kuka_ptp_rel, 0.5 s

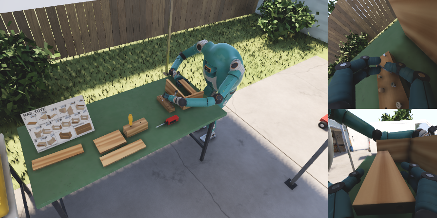R joints 21 51 -24 110 137 -52 -5, 359 -84 68, 3 100 -1, 100 -3 0, 82, tips 0 -50 146, 12 49 147, -12 49 146. L joints 71 33 -38 59 118 -56 -30, 630 -16 74, 11 -93 -35, -74 16 -65, 7, tips 0 13 129, 12 -11 130, -12 -11 130. Torso joints 423. Base. Camera 1525 1252 1359, -42 -60 -68, -84 53 5

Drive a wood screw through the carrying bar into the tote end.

R: PTP_REL {A1 0.02, A2 -0.02, A3 -0.02, A4 -0.06, A5 0.00, A6 -0.02, A7 -0.01}
R: GRIP(82.0)
L: PTP_REL {A1 0.19, A2 0.29, A3 0.06, A4 0.53, A5 -0.14, A6 -0.01, A7 0.70}
L: GRIP(14.7)
